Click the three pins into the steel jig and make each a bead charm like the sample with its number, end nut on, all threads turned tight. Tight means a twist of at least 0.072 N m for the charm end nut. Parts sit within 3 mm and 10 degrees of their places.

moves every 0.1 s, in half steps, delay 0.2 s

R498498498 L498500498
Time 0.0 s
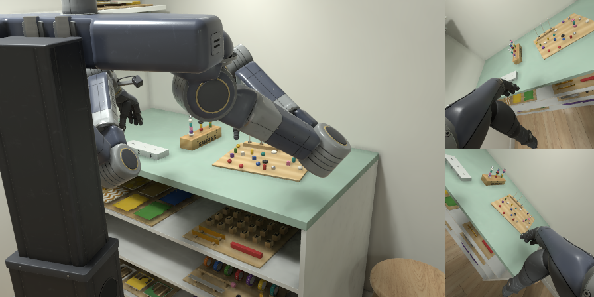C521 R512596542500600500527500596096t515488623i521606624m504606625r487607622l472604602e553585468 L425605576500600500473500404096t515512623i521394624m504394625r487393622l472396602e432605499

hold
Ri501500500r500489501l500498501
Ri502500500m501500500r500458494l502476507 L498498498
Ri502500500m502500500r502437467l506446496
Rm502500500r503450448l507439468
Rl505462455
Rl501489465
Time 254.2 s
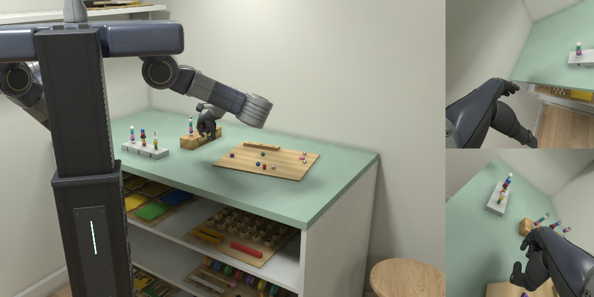C521 R483646658498600503437497578015t517526607i517568608m506544574r490540566l479539560e522590564 L340615648500600500518500402096t515512623i521394624m504394625r487393622l472396602e380615582

R596518466500474500500e502494500
R596518466500472500500e504494512
R594518468500472498500e506492523
R592516468500476498500e505492532
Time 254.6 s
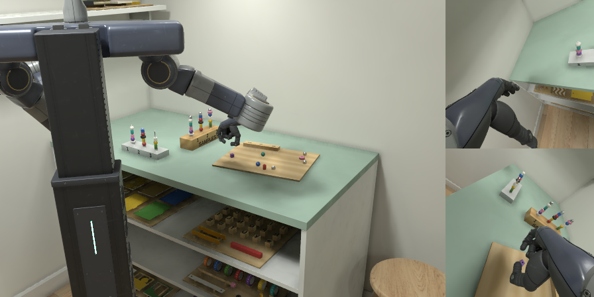C521 R505650651497600502423496564015t517526607i517568608m506544574r490540566l479539560e522590560 L340615648500600500518500402096t515512623i521394624m504394625r487393622l472396602e380615582

R583514472500478500500e506486538
R563512476500482500500
R542506484500488498500
R521502491500494498500
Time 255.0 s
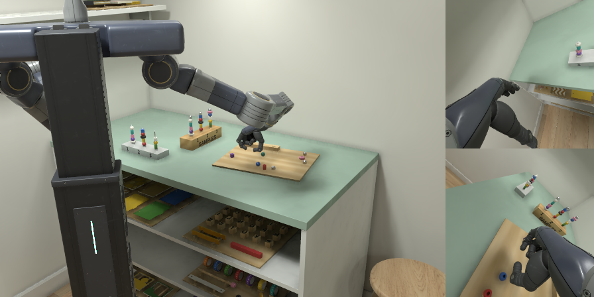C521 R526654644496600502412496548015t517526607i517568608m506544574r490540566l479539560e523588566 L340615648500600500518500402096t515512623i521394624m504394625r487393622l472396602e380615582

hold
hold
R497512494
R497530492
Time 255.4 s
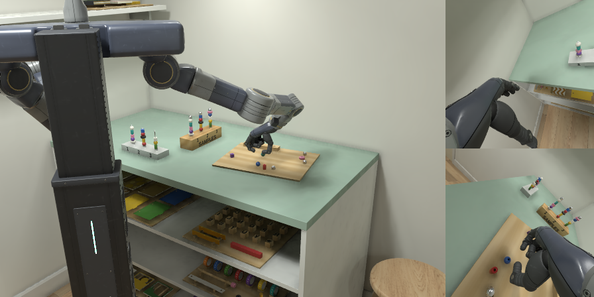C521 R532656642497600502410496543015t517526607i517568608m506544574r490540566l479539560e523587569 L340615648500600500518500402096t515512623i521394624m504394625r487393622l472396602e380615582

R497542492
R499546492500500498500
R497538494
R497526496
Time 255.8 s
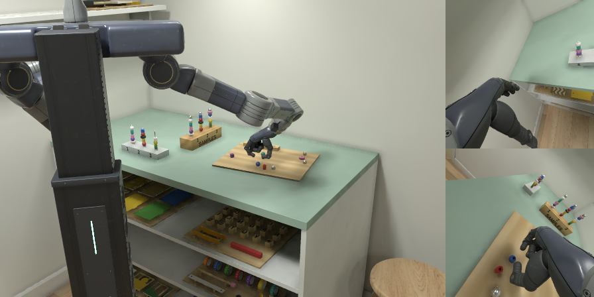C521 R531662641497600502410496543015t517526607i517568608m506544574r490540566l479539560e522590570 L340615648500600500518500402096t515512623i521394624m504394625r487393622l472396602e380615582

R500512498
hold
R498498498
Rt500505500i500495500
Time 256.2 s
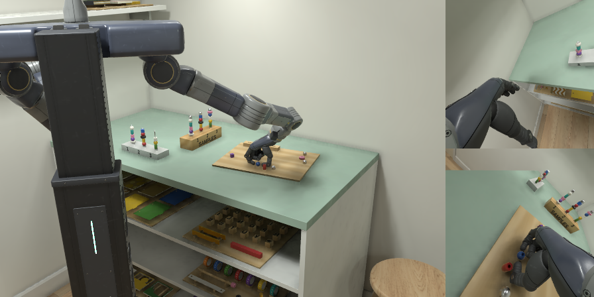C521 R531668641497600501410497543015t517526607i517568608m506544574r490540566l479539560e520593572 L340615648500600500518500402096t515512623i521394624m504394625r487393622l472396602e380615582

hold
Ri500495500
R498498498i501495500
Rt500501500i501495500
Rt500499500i500499500
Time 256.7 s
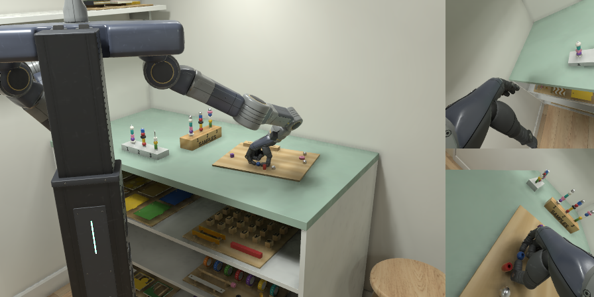C521 R531668641497600501410497543008t517531607i518563608m506544574r490540566l479539560e520593572 L340615648500600500518500402096t515512623i521394624m504394625r487393622l472396602e380615582

Rt500500498i500498498m500500499r500500499l500500499
Rt500502498i500497498m500500497r500500497l500500497
Rt501503498l501500497
Rt501504499i501496499m500500497r500500497
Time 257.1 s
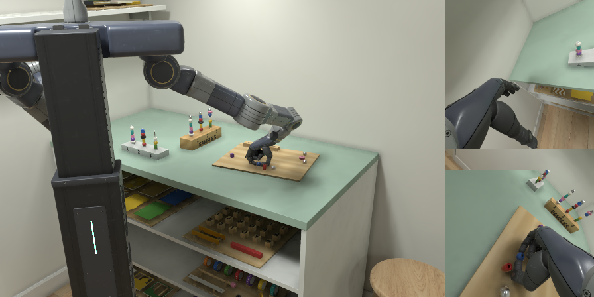C521 R531668641497600501410497543007t517530607i518561608m507544574r490540566l479539559e520593572 L340615648500600500518500402096t515512623i521394624m504394625r487393622l472396602e380615582

Rm500500497r500500497l501501498
Ri501495498m500500497l500500498
Rm500500497r500500497l500500498
R498494498m500500497r500501497l500500498
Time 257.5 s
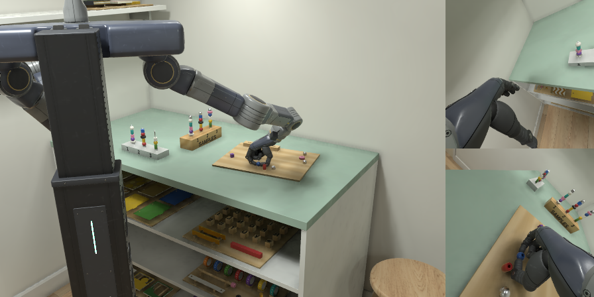C521 R531668641497600501410497543005t518532606i518560608m507544570r490540562l479540556e520593572 L340615648500600500518500402096t515512623i521394624m504394625r487393622l472396602e380615582

R498476498t499501499i500496498m500500497r500501498l500501498e508486497
R494458499t499500500i500497499m500500499r500502500l500501499e512480486
R482450505500506500500m500500501l500500501e510484474
R465452509500512500500
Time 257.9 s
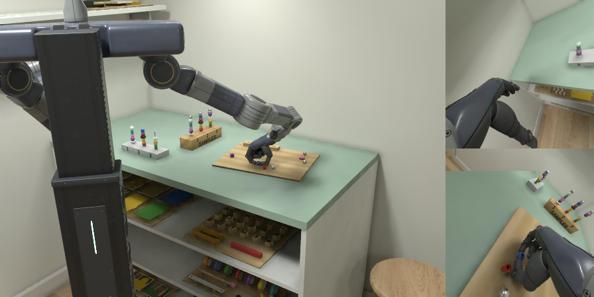C521 R531666641497600501410497543005t518532606i518560608m507544566r490541559l479540553e521591571 L340615648500600500518500402096t515512623i521394624m504394625r487393622l472396602e380615582

R444460516500516500500t500501499m500500502r500500501
R425472525500520500500
R411476529500524500500e496506476
R404476532502526502500e497504480
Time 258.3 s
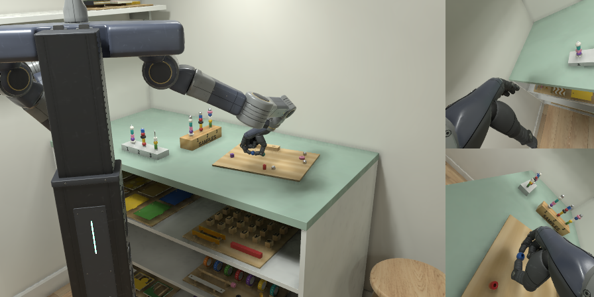C521 R524656644498600501413497550006t517532607i518560608m507544567r490542560l478540554e522590564 L340615648500600500518500402096t515512623i521394624m504394625r487393622l472396602e380615582

R400476533502528502500e496504488
R400478533500528500500e498502500
R400478533500526500500e502498514
R400476533502526502500e506494523
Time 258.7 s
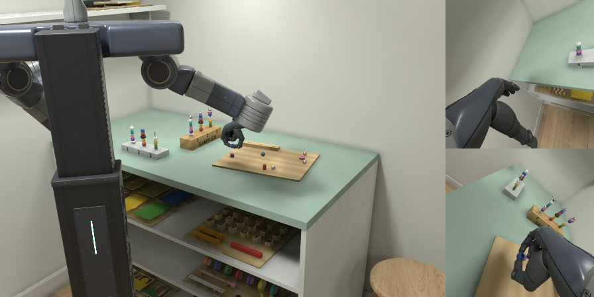C521 R503652651498600502425497566006t517532606i518560608m507544568r490542560l478540554e521591560 L340615648500600500518500402096t515512623i521394624m504394625r487393622l472396602e380615582

R402476533502528502500t500502499i501496498
R402476533500528500500m500500499
R402476533500528500500r500500499
R400476533500528500500l500501499
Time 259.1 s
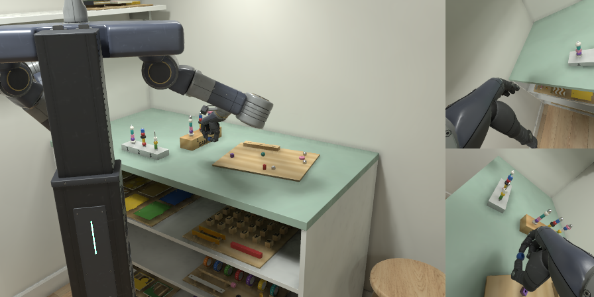C521 R484648658499600503437497578006t517532606i518560608m507544568r490542560l478540554e522589565 L340615648500600500518500402096t515512623i521394624m504394625r487393622l472396602e380615582

R400476533502528502500t500501499
R402478533502528502500l501500500
R402478533500528500500m500500501r500500501
R404478532500526500500
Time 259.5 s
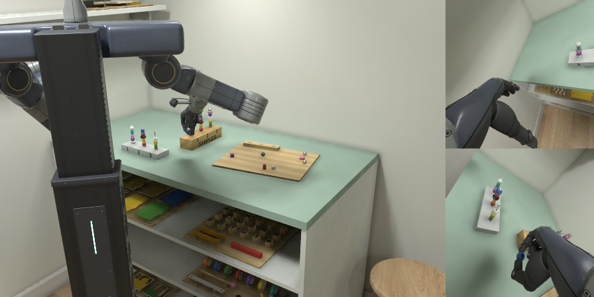C521 R459642667499600503457497590005t518532606i518560608m507544567r490542559l478541554e519592580 L340615648500600500518500402096t515512623i521394624m504394625r487393622l472396602e380615582

R413484529502524500500e444512583
R427492523502520500500
R446498516500516500500
R463504510500512500500
